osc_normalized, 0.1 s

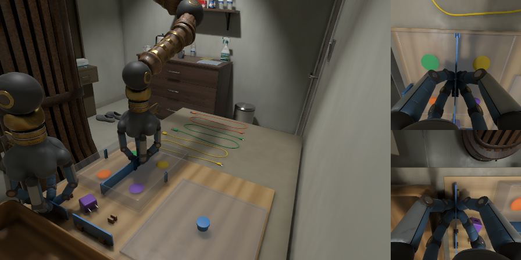R 454 -355 42, 0 0 -100, 71 71 -1, 18, tips 0 -21 176, 17 0 174, 0 17 174, -17 0 174. L 519 -75 37, 1 0 -100, 68 73 0, 8, tips 0 14 178, 13 -1 178, 2 -14 178, -12 1 178. Base. Camera 950 -590 483, -37 81 -45, 89 45 7

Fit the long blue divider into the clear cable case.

[0.000, 0.000, -0.006, 0.000, 0.000, 0.000, 0.66, 0.000, 0.000, 0.000, -0.008, 0.000, -0.002, 0.000, -0.008, -0.002, 0.008, -0.001, -0.002, 0.000, 0.001, 0.010, 0.000, 0.000, 0.000, 0.90, 0.000, 0.000, 0.000, 0.000, 0.000, 0.000, 0.000, 0.000, 0.000, 0.000, 0.000, 0.000, 0.000, 0.000, 0.000]
